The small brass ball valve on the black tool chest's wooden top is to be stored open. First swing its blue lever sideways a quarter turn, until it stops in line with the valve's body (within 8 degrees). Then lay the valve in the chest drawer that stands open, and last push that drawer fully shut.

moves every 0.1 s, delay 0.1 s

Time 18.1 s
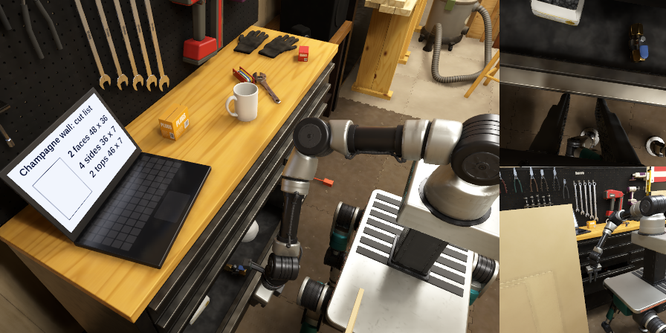C546 R500784377469594516547500588036e543651418

R460499521505500510500e500505495
R467499518e499501496
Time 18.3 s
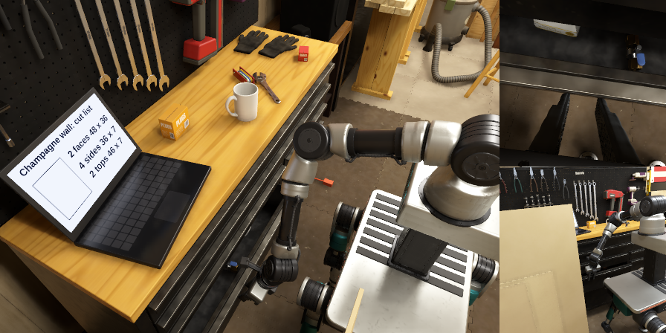C546 R492784381461590520547501588036e543652417

R473500514e499500497
R478500512
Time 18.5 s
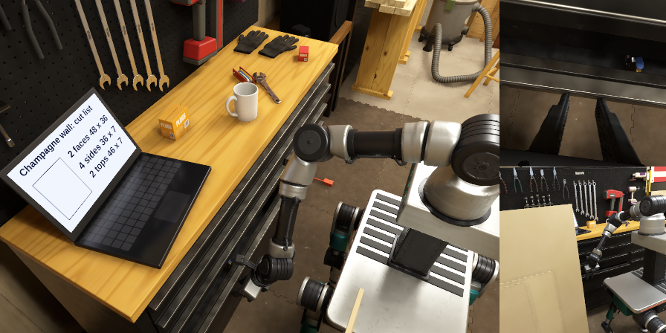C546 R487784384458588522547501588036e542652416

R482500510
R488500506
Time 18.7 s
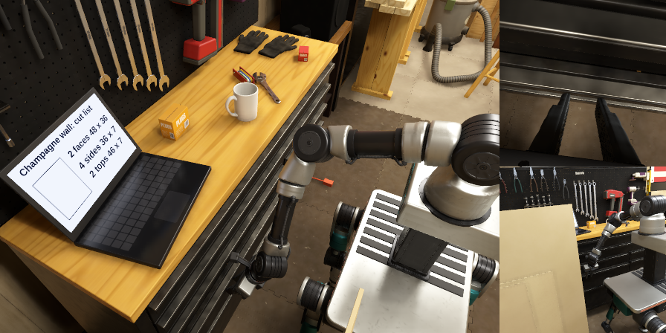C546 R483784386459588522547501588036e542652416

R496499502500500500509
R505496497
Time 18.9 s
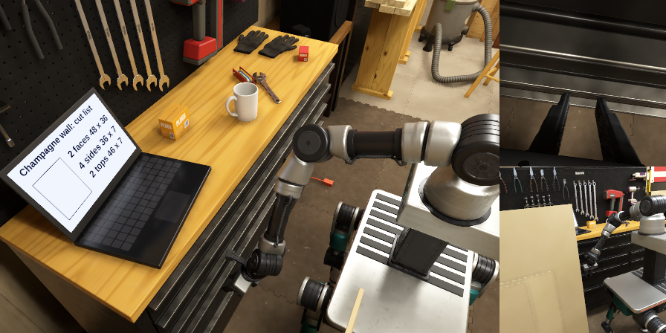C546 R481784387459588522547501588036e542652416

R513492492500500501526
R527485486e501492509
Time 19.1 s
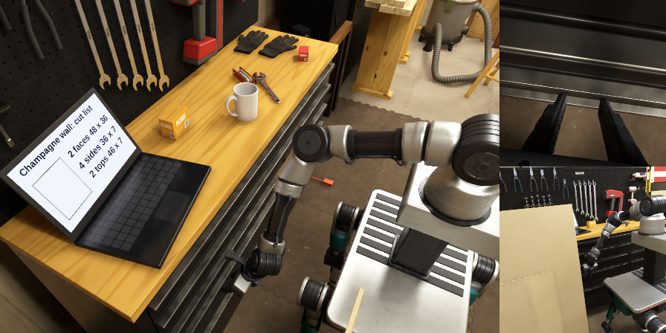C546 R482783387458588522548501588055e542651416

R537480480500500500518e501490510
R542477478e501488510
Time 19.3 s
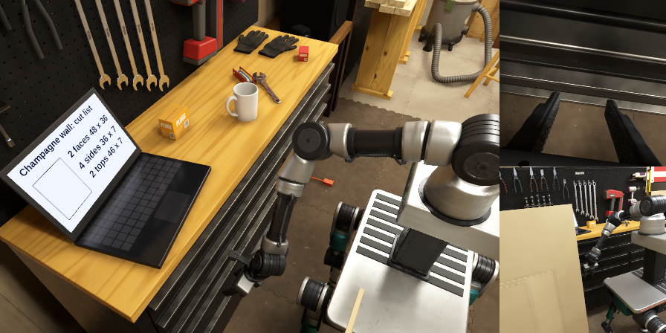C546 R486781384458588522547501588074e542649418

R543476477500500500509e500488507
R538479480e500492504
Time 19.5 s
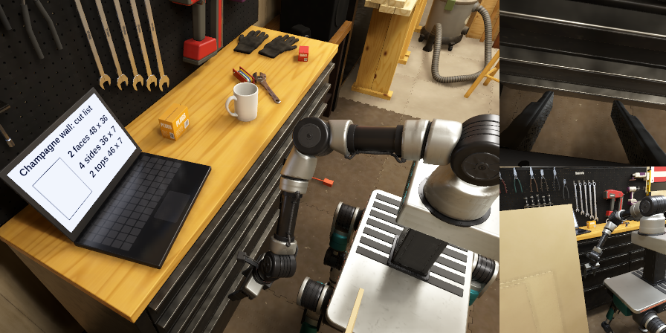C546 R493777381458588521547501588090e542647420

R530484484e499494501
R518491491e500498501
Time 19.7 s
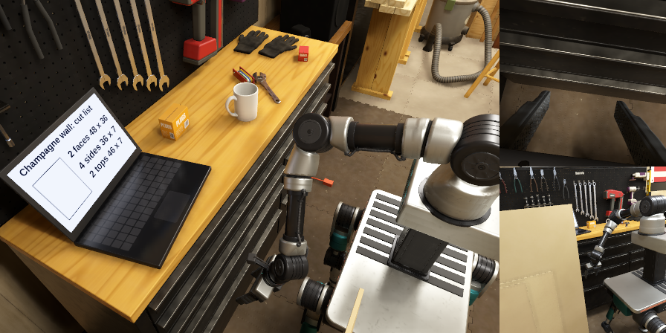C546 R500773377458588521547501588090e542646420

hold
hold
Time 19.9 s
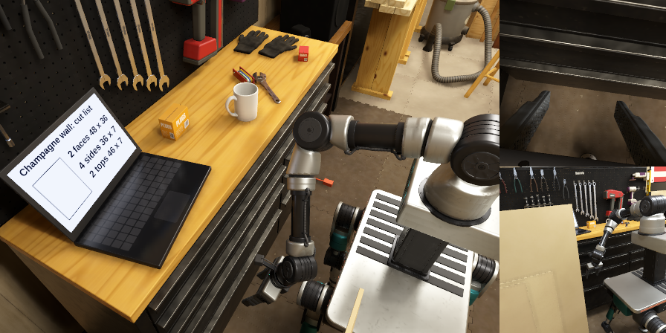C546 R503772375458588521547501588090e542646420

R501499500
hold
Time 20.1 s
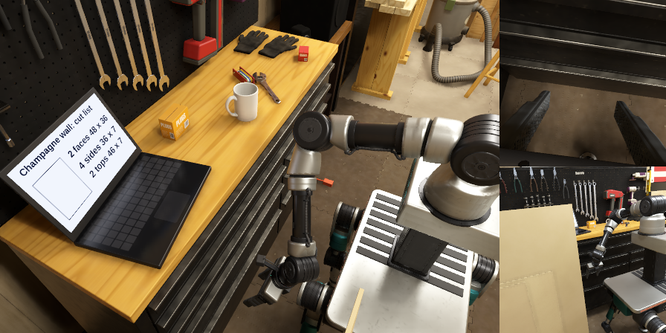C546 R503772375458588522547501588090e542646420

hold
R500500500
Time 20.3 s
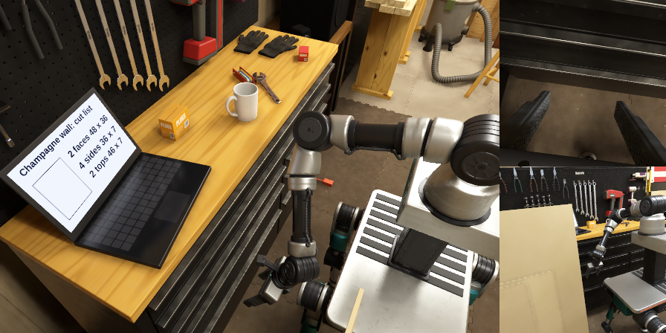C546 R503771375458588522547501588090e542645420

hold
hold
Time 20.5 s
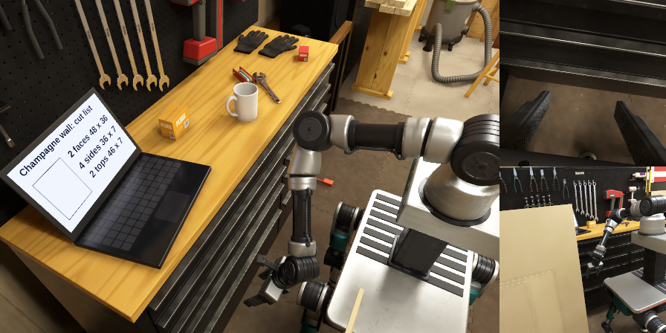C546 R503771375458588522547501588090e542645420

hold
hold
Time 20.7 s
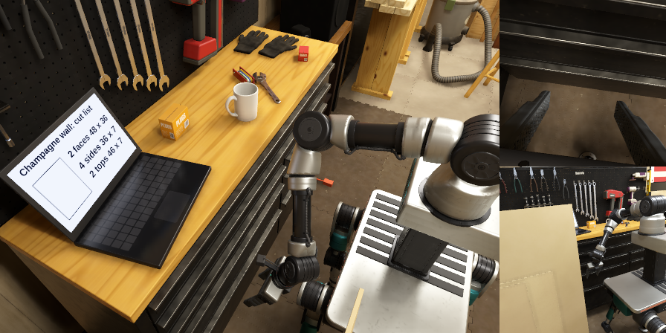C546 R503771375458588522547501588090e542645420

hold
hold
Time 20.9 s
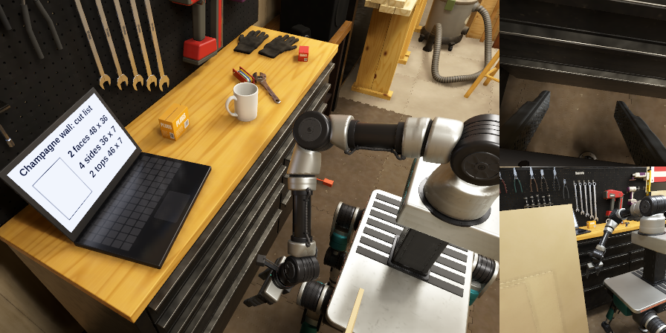C546 R503771375458588522547501588090e542645420

hold
hold
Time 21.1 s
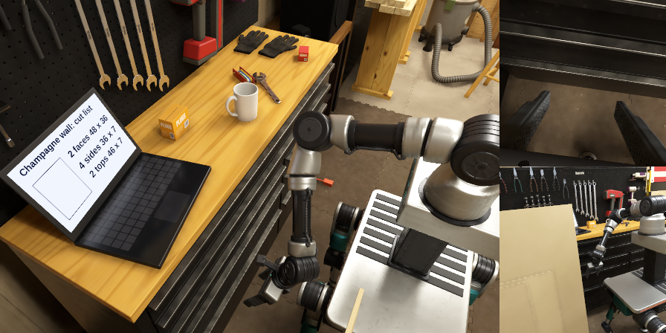C546 R503771375458588522547501588090e542645420

done
